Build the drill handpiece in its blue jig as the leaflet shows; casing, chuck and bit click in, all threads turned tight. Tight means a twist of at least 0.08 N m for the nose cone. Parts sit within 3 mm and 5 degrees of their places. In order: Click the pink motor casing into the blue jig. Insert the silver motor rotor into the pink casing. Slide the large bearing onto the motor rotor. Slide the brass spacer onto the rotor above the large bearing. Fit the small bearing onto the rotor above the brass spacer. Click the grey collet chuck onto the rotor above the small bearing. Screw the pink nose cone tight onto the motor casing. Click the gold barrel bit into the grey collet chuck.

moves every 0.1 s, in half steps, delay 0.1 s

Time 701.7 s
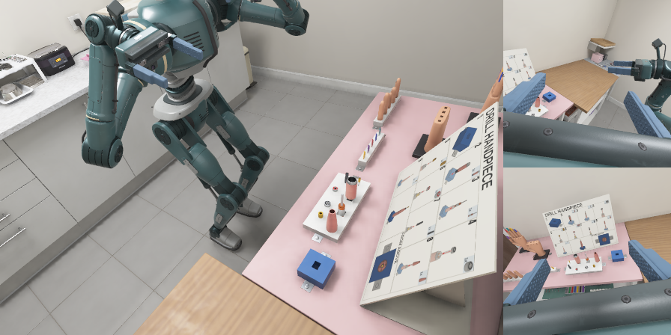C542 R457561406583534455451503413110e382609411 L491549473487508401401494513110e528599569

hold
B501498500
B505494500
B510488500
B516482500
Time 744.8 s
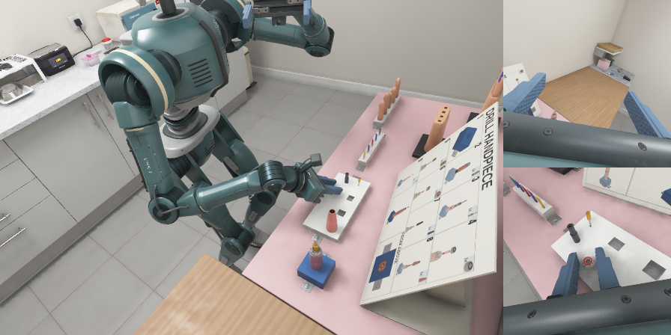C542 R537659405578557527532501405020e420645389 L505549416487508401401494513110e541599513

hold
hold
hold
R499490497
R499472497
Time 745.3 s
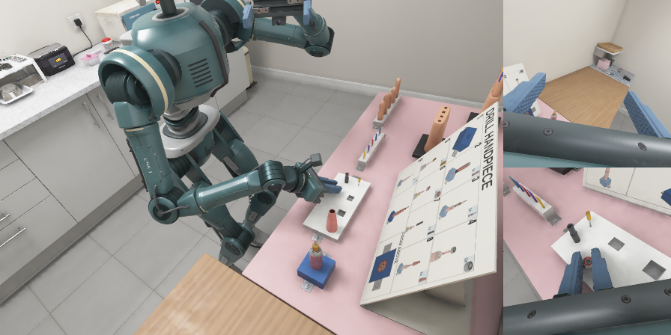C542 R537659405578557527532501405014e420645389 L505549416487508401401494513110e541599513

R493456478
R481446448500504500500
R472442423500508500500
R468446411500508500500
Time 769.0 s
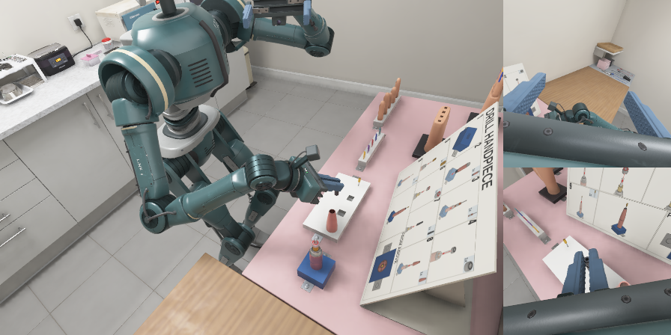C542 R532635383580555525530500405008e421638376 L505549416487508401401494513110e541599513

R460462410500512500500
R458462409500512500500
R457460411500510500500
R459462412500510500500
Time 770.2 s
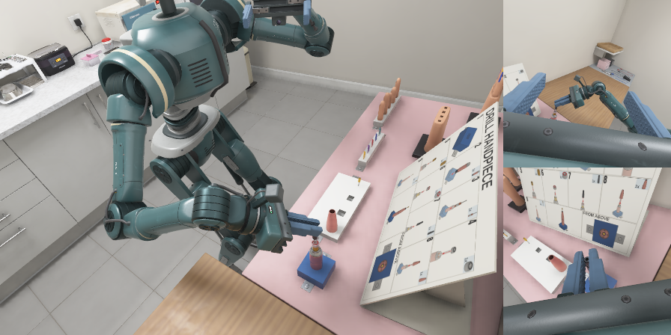C542 R515625346583555513515501401008e407627364 L505549416487508401401494513110e541599513

R500502500498500499500
R500504500
R502506501
R502510501
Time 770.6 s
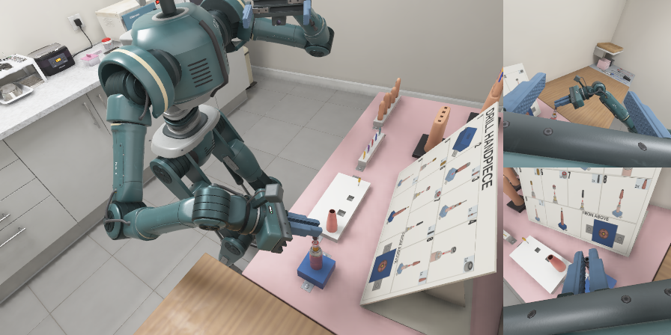C542 R515625346583555512515500401008e407628365 L505549416487508401401494513110e541599513

R500512500
R498510499
R500506500
hold
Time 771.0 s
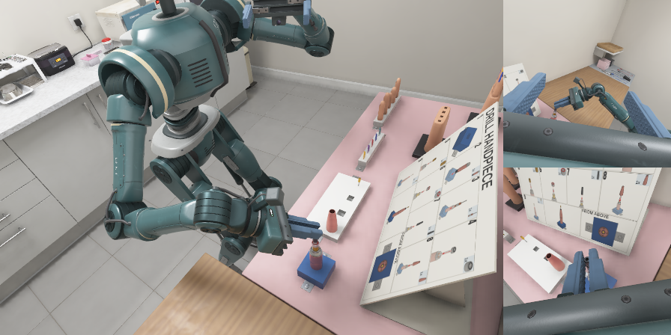C542 R515627346583555512515500401008e406628365 L505549416487508401401494513110e541599513

R500500500
hold
R500502500
R500508500
R500516500
R500520500
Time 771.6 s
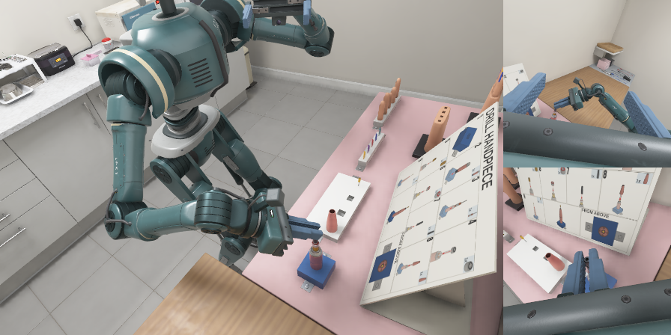C542 R515628346583555512515500401008e406628366 L505549416487508401401494513110e541599513

R498526499499500502500
R498534499
R500538500
hold
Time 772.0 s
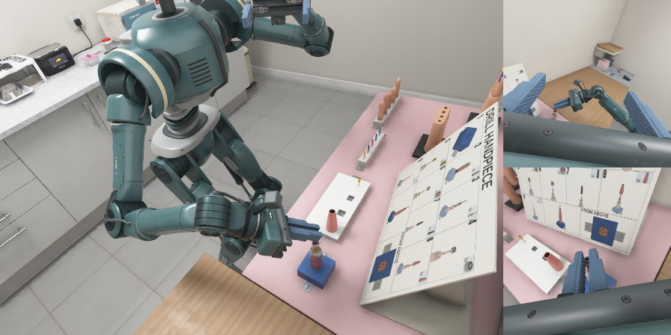C542 R515629346584553512515499401008e405629367 L504549416487508401401494513110e541599513

hold
R500526500
R500514500
R503502499
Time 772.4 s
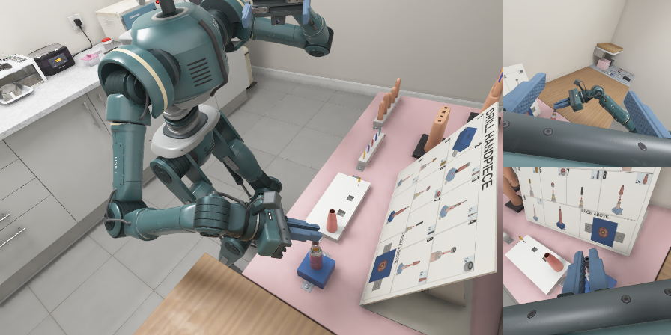C542 R515629346584552512515499401008e405629367 L504549416487508401401494513110e541599513

R500494500
R498492499
R500492500
hold
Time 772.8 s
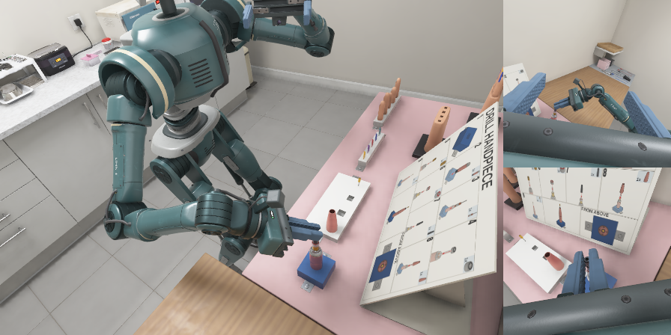C542 R515628346583555512515500401008e406628365 L505549416487508401401494513110e541599513

hold
R498502499
R498506499
hold
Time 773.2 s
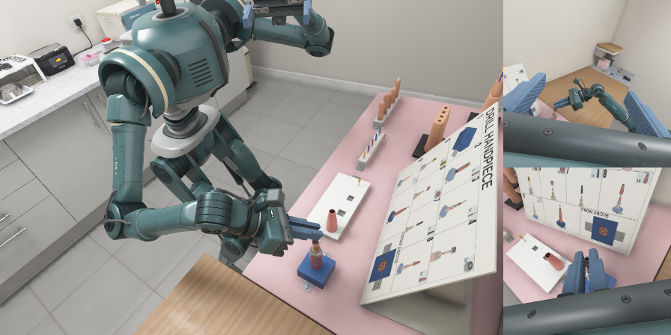C542 R515628346583555512515499401008e406628365 L505549416487508401401494513110e541599513

R500504500500500500516
hold
hold
hold
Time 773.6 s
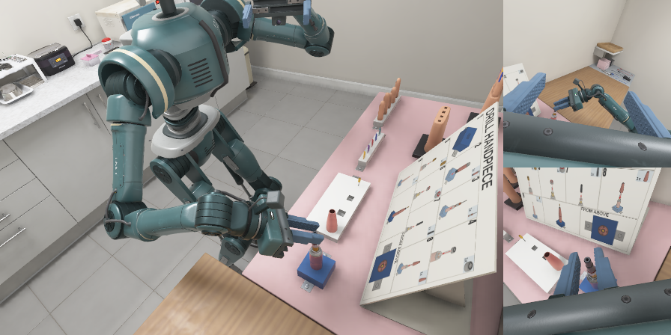C542 R515629346583554512515500401024e406628366 L505549416487508401401494513110e541599513

R497496501499500502500
R492482499499498504500e502496494
R487466499499498504500
R485454505496494509500
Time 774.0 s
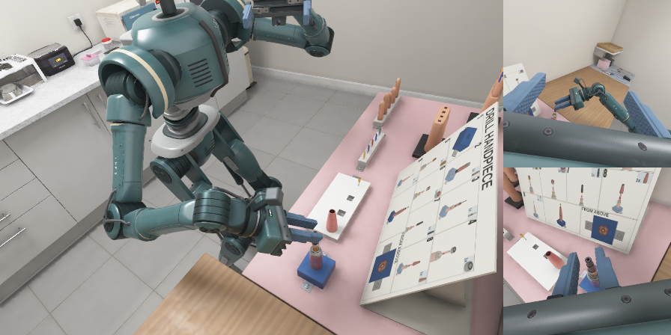C542 R514626346582556513516499401024e406628365 L505549416487508401401494513110e541599513

R487454512494490517505
R498476521489488524500
R509504527487486527508
R516520530489484530500
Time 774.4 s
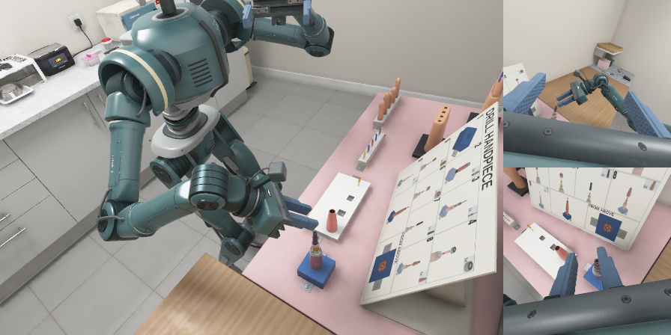C542 R513620350572568514523495403033e409621358 L505549416487508401401494513110e541599513

R520524531488484532504
R520524531488484532500
R520524531489484530504
R520524531487484529500
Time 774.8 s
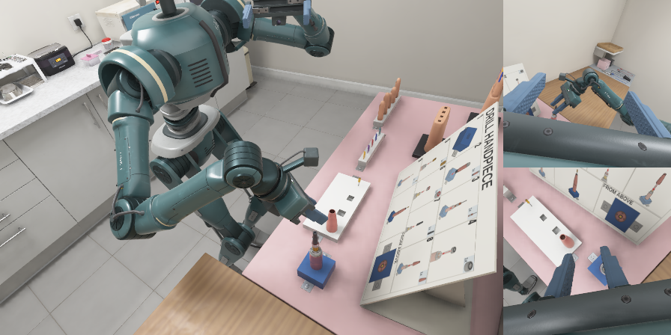C542 R517625356553584515536494407041e420615355 L505549416487508401401494513110e541599512

R521524534486484531504
R519524533488484532500
R518524531489486530504
R517524528487484529500e557472507
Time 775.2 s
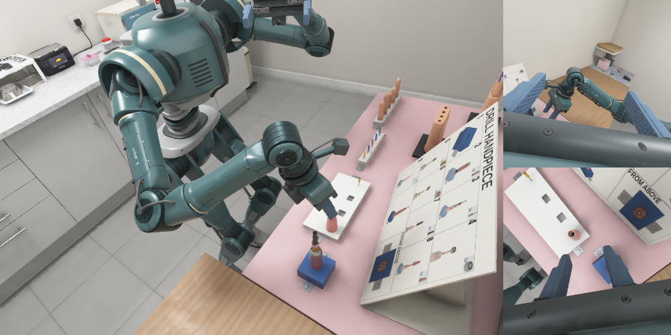C542 R521630363530595511549494413049e435612355 L505549416487508401401494513110e541599512

R517524528487484529500e554462504
R518532531487486527500e554464505
R519540533490486526500e551470511
R515536527492490521500e541474511
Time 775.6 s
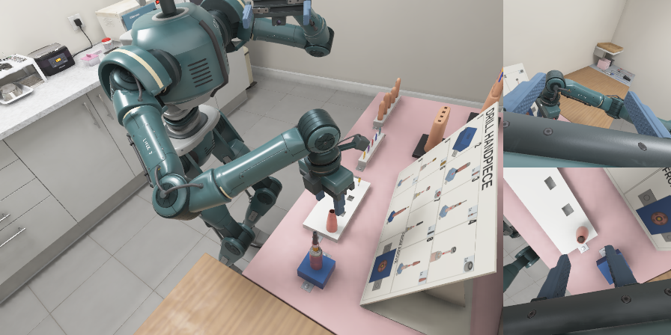C542 R525636369508600503559498419049e447605357 L505549416487508401401494513110e541599513

R509526516495494513500e526486510
R503514508
hold
hold
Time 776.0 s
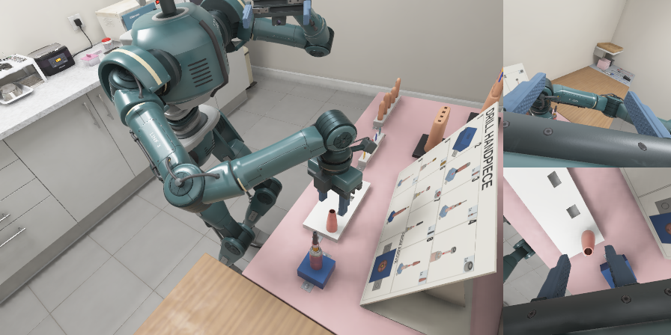C542 R527641372500600500562500422049e454602359 L505549416487508401401494513110e541599513

R499518497498500499494
R498540495498500499492
R497556497
R499562497
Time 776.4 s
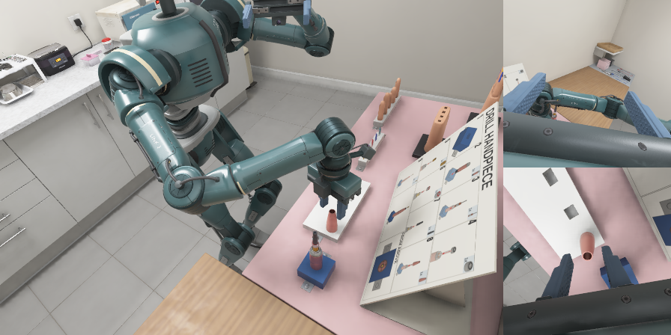C542 R527646372500600499562499422041e453603359 L505549416487508401401494513110e541599513

R500564500
R500556500
R500540500
R500526500
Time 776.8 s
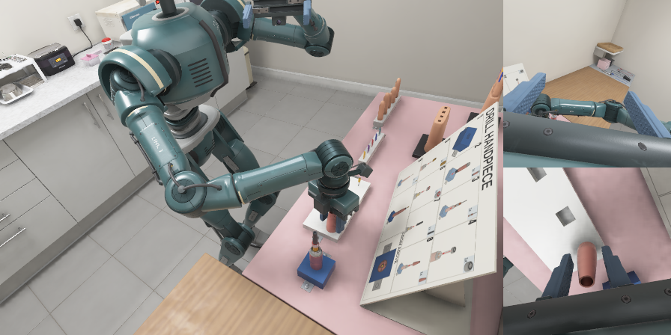C542 R527659372500600499562500422041e452608360 L505549416487508401401494513110e541599513

hold
R500504500
hold
R500500500500500500460
hold
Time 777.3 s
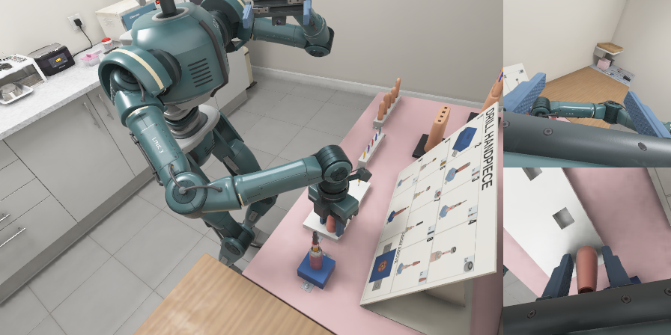C542 R527662372500600499562499422041e451609361 L505549416487508401401494513110e541599513

hold
hold
hold
hold
R500492500500498500500
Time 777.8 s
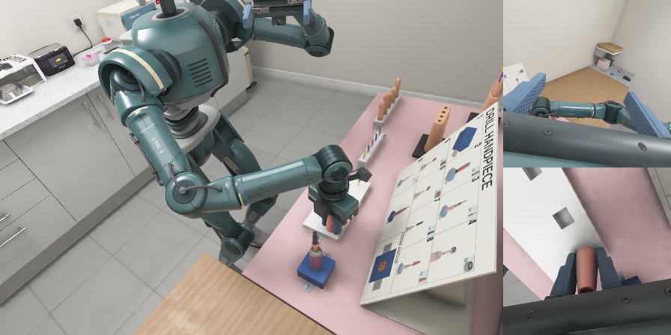C542 R527662372500600500562500422027e451609361 L505549416487508401401494513110e541599513

R500478500500494500500
R501460498500486500500
R498444495500476500500
R495438490500468500500
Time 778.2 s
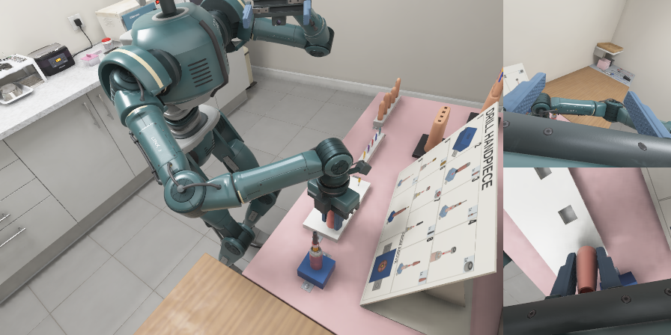C542 R527656372500600499568499427027e452607360 L505549416487508401401494513110e541599513

R492440486500464500500
R490446481500464500500
R488454476499464502500
R487462473499464502500
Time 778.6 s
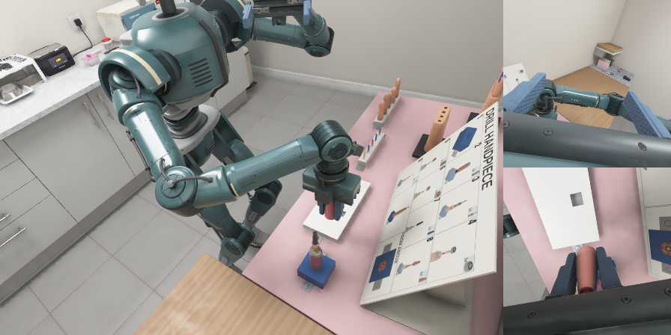C542 R525643368501600499585499447027e451601356 L505549416487508401401494513110e541599513

R484464470500464500500
R482466468500464500500
R483466466500464500500
R483466466500464500500
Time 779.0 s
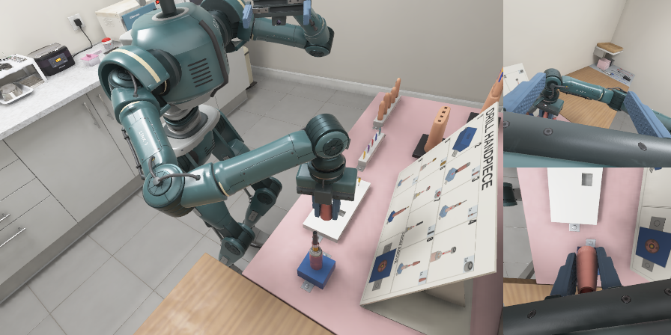C542 R521635361500600499596500473027e448596353 L505549416487508401401494513110e541599513

R484466464500464500500
R482466463500464500500
R481466465500464500500e482468485
R481466465500464500500
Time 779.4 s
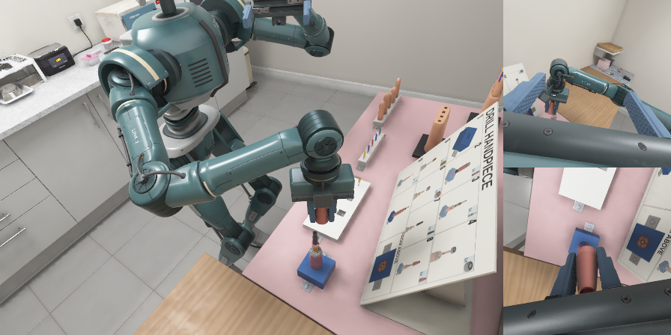C542 R517628354500600499600500500027e444591350 L505549416487508401401494513110e541599513

R481468465500464500500
R484478470500466500500
R490496477499472502500
R496512488499480502500
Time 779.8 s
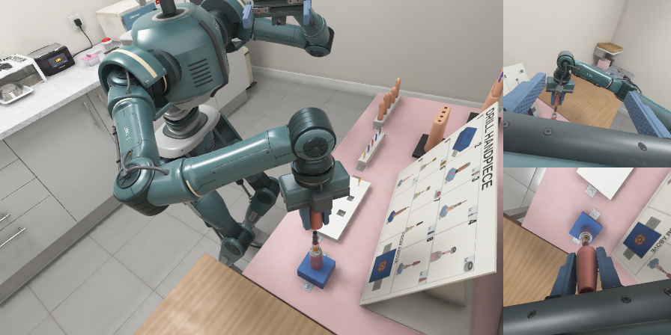C542 R514622347500600499597500525027e440586348 L505549416487508401401494513110e541599513

R500524496500490500500
R499538497
R500550500
R500556500
